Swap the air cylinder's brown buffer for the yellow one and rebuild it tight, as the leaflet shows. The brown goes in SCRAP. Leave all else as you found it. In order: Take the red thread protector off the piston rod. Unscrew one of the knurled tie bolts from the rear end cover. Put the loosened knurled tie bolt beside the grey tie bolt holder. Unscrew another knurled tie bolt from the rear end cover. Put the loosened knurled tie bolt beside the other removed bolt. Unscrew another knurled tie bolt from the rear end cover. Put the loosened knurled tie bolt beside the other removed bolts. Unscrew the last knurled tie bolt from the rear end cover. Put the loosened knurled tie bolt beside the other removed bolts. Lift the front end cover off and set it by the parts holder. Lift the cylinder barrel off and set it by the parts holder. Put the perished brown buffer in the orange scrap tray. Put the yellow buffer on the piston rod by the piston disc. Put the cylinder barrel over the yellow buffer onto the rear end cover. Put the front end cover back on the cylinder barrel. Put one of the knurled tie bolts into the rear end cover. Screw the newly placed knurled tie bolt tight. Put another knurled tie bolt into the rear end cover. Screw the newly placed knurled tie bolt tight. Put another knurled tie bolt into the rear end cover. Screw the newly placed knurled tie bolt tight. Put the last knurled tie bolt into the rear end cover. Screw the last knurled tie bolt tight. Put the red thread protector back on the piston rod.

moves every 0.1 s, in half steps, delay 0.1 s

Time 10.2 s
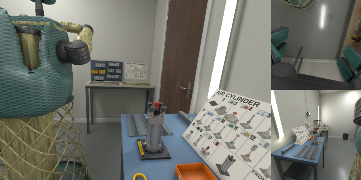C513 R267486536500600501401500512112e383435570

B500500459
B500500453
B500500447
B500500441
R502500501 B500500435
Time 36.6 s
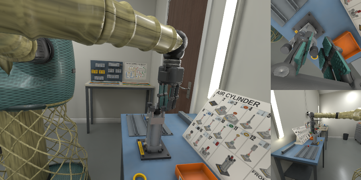C513 R533540366500600500565500424026e447484284

R507498485500604500500e494506495
R502498484500606500500
R498500486500606500500
R494498488498604499500
R491498488498602499500
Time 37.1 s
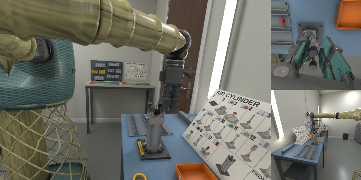C513 R534540362500600501478500402026e445484283

R489500489500602500500e488508493
R489498491500602500500
R488498493500602500500
R485498496500602500500
R482500501500600500500
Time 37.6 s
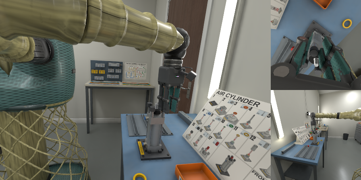C513 R532540359500600500407500463026e441484280

R485498503500598500500
R488498503500584500500e494502498
R492500504499554502500e498504499
R496500502500528503486e501508498
R499498502500510500500
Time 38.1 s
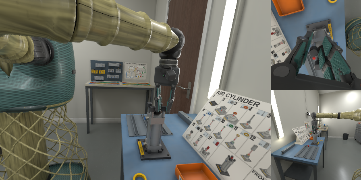C513 R528540359500600500409500541026e439484279

R497502500500502500500
hold
R503502500500482500500
R508502499500442500500
R513502500500412500500
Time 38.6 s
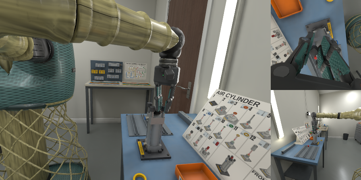C513 R528539359500600500406500535019e439484279

R514502501500402500500
R515502504500400500500
R515502507500400500500
R513502510500398500500e514506508
R511502511500396500500
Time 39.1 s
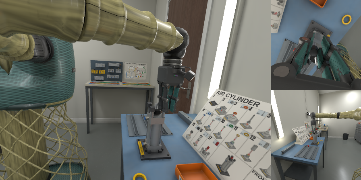C513 R532539359500600500410500456019e442483281

R509502515500396500500
R508502516500396500500
R504502518500394500500
R501502518500396500500e509506505
R498502519500394500500
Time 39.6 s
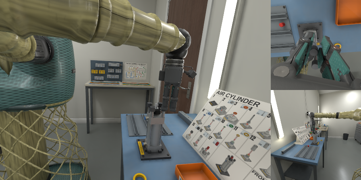C513 R534539363500600500486500401019e445483283

R495502519500394500500
R493502515500412500500
R494502511500442500500
R498502506502472501510
R499502504502490501506
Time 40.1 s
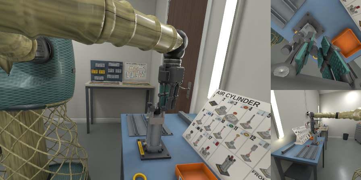C513 R533539366500600499563500423019e447483284

hold
hold
hold
hold
hold
R502498494500544500500
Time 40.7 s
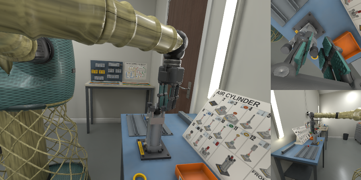C513 R533540367499600500567500425026e447484284

R507498488498588499500e494506495
R507498485498602499500
R501500486500604500500
R498498486500602500500
R496500486500602500500
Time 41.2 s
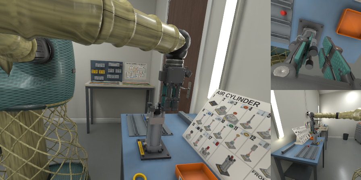C513 R534539363500600500500500400026e445484283

R494498488500604500500e488502493
R490498490498602499500e488504493
R487500490498602499500e486504492
R488498493500602500500e488500493
R485498496500602500500e488500493
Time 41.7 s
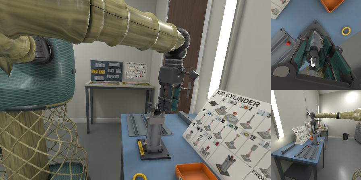C513 R532540359500600500418500443026e442484281

R484500500500600500500e489500494
R483500502500600500500e491500495
R486498502500590500500e492500497
R490498503500560500500e495504496
R495498503500532500486
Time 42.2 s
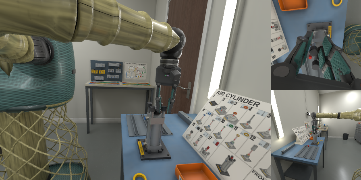C513 R528540359501600500405501531026e439484279

R498500503499514502500
hold
hold
R502502501502486501500
R507502501502450501500
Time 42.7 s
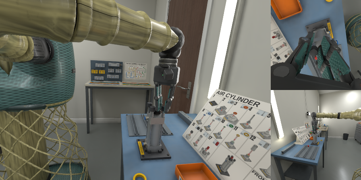C513 R528539359500600500411500546019e439484279

R511500499500416500500
R513500503500404500500
R515502504500400500500
R514502508500400500500e514502508
R513502510500398500500e514504508
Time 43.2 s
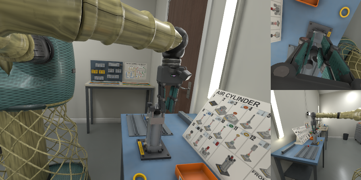C513 R531539359500600500403500477019e441483280

R511502511500396500500e515502510
R509502515500396500500e514500508
R506502518500396500500e515500510
R504502518500396500500e512502507
R501502518500398500500e509504505
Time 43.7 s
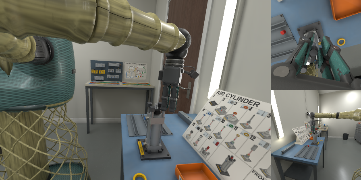C513 R534539362500600500464500407019e445484282

R496502518500396500500
R494502518500392500500
R492502517500406500500
R494502511500438500500
R495502506500468500510
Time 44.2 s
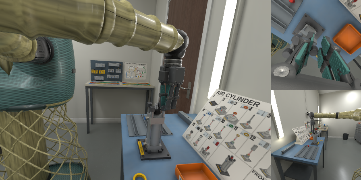C513 R533539366500600500555500417019e447483284

R498502503500486500506
hold
R499498502
R500498500500518500500
R505498494500558500500e500504500
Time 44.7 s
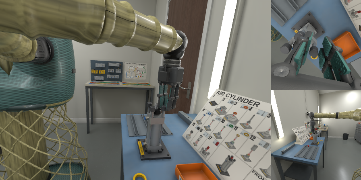C513 R533540366500600500567500426026e447483284

R507498488500592500500e495506496
R505500484500604500500e494506495
R501500486500602500500
R497500488500602500500
R494498488500602500500
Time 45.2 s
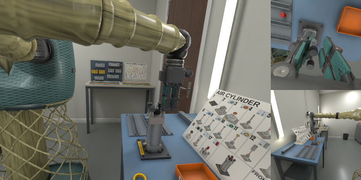C513 R534540363500600500495500400026e445484283

R491498488498602499500
R489500489498602499500e486506492
R489498491500602500500
R488498493500602500500
R485498496500602500500
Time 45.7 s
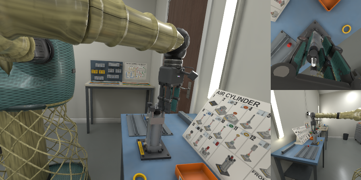C513 R532540359500600500415500448026e442484281

R484500500500600500500
R485498503500598500500
R488498503500582500500e494504498
R490498503500552500500e495510496
R495500503499526502486e502502501
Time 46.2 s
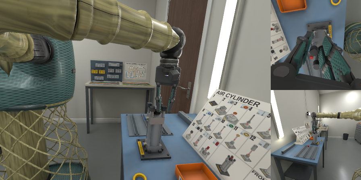C513 R528539359501600500406501535026e439484279

hold
R500500503500502500500
hold
hold
hold
